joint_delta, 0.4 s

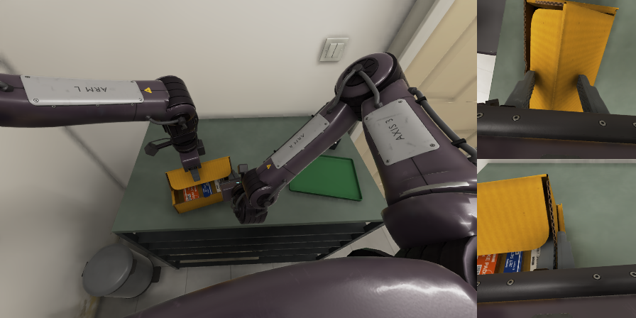R joints 96 23 -140 120 -26 -77 -18, 489 -100 107, 88 3 -48, 2 -100 -2, 2. L joints 111 7 -123 87 -61 22 83, 505 19 159, 0 0 -100, 100 7 0, 57. Torso joints 825. Base. Head -16 52. Camera 129 -22 668, 59 -17 -79, -27 -96 0

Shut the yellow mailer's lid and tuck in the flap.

R508494491505506496507498 L494500496498504496498498 B500500500
